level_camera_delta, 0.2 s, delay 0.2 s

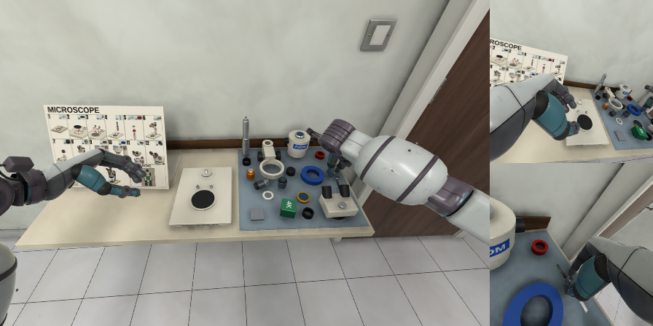R 357 585 585, 0 100 0, 84 0 55, 9, tips 22 37 153, 24 78 155, 9 54 93. L -275 391 348, 70 70 14, 20 0 -98, 32, tips 21 -32 153, 33 -84 155, 9 -84 154. Base. Head -3 43. Camera 1351, 0 68 73, 100 0 0

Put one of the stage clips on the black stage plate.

R500500500500500500491t500505500i501491500m500500500 L500500500500500500501t500500500i500500500m500500499 B500500500
